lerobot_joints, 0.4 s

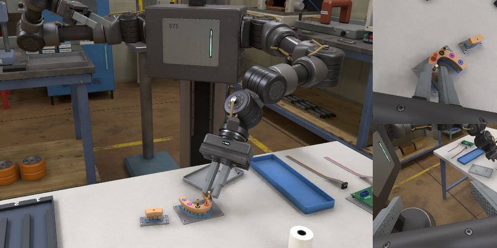R joints 76 64 -26 122 -65 51 -97, 378 -227 340, -8 90 -42, 99 13 10, 110. L joints 83 34 -87 78 -43 -24 109, 771 231 44, 70 -19 -68, -22 -97 5, 12. Torso joints 606. Camera 1464 377 480, -89 -26 -37, -28 96 0
{"right_j1.pos": 75.6, "right_j2.pos": 63.7, "right_j3.pos": -26.2, "right_j4.pos": 122.4, "right_j5.pos": -65.0, "right_j6.pos": 50.9, "right_j7.pos": -97.1, "right_grip.pos": 100, "left_j1.pos": 83.1, "left_j2.pos": 34.3, "left_j3.pos": -87.2, "left_j4.pos": 77.5, "left_j5.pos": -42.8, "left_j6.pos": -23.8, "left_j7.pos": 109.4, "left_grip.pos": 11, "t1.pos": 606.3}

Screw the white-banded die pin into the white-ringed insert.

{"right_j1.pos": 75.6, "right_j2.pos": 63.7, "right_j3.pos": -26.3, "right_j4.pos": 122.5, "right_j5.pos": -65.1, "right_j6.pos": 50.9, "right_j7.pos": -97.0, "right_grip.pos": 100, "left_j1.pos": 89.1, "left_j2.pos": 24.4, "left_j3.pos": -87.8, "left_j4.pos": 61.0, "left_j5.pos": -60.4, "left_j6.pos": -15.8, "left_j7.pos": 111.6, "left_grip.pos": 11, "t1.pos": 606.3}
